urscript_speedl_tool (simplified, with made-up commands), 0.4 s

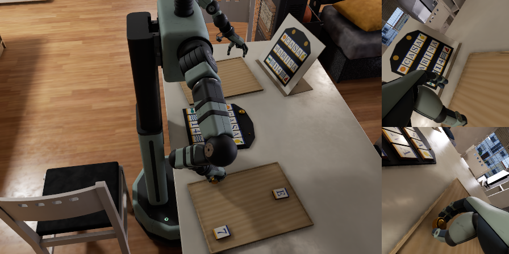R 96 1127 778, 0 100 0, 96 0 29, 21, tips 13 23 104, 20 56 105, 5 57 105, -8 34 50. L 241 1043 1504, -1 100 -1, -99 0 14, 67, tips 12 1 105, 20 -79 106, 5 -79 106, -8 -34 55. Base. Camera 1170, 0 73 69, 100 0 0

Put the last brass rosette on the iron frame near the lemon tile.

right: speedl(in_tool([0.127, 0.148, -0.026, 0.01, -0.01, 0.10]), a=5)
right: rq_move(235)
right: set_thumb([0.000, 0.000, 0.000])
right: set_index([0.000, 0.000, 0.000])
right: set_middle([0.000, 0.000, 0.000])
right: set_ring([0.000, 0.003, -0.004])
left: speedl(in_tool([0.000, 0.000, 0.000, 0.00, 0.00, 0.00]), a=5)
left: rq_move(41)
left: set_thumb([0.000, 0.000, 0.000])
left: set_index([0.000, 0.000, 0.000])
left: set_middle([0.000, 0.000, 0.000])
left: set_ring([0.000, 0.000, 0.000])
set_base([0.000, 0.000, 0.000])
